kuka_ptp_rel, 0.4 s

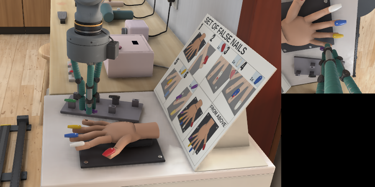R joints 0 90 54 94 -10 38 46, 216 -405 90, 0 1 -100, -56 83 1, 15. Torso joints 796. Camera -639 -331 574, 86 -21 -46, -21 -98 6

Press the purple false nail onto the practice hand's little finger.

PTP_REL {A1 -2.41, A2 1.30, A3 1.22, A4 1.51, A5 0.84, A6 -3.19, A7 1.99}
GRIP(7.3)
